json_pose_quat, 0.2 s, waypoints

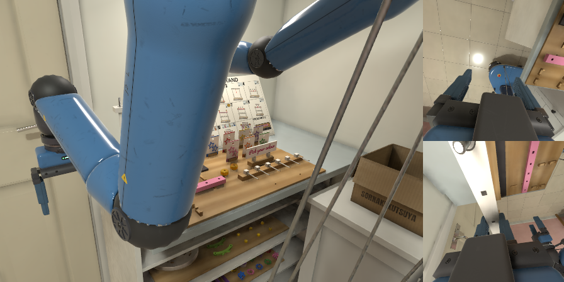R 689 -13 257, -1 42 -91, -100 0 1, 26. L 470 290 132, 0 0 -100, 0 -100 0, 94. Base. Camera -127 353 483, 76 -53 -37, -57 -82 2
{"right": {"position": [0.689, -0.013, 0.257], "rotation": [0.150, -0.690, 0.691, 0.155], "gripper": 0.026}, "left": {"position": [0.470, 0.290, 0.132], "rotation": [0.000, 1.000, 0.001, 0.000], "gripper": 0.094}, "base": [0.000, 0.000, 0.000]}

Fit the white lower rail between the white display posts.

{"right": {"position": [0.689, -0.013, 0.225], "rotation": [0.151, -0.690, 0.691, 0.154], "gripper": 0.000}}
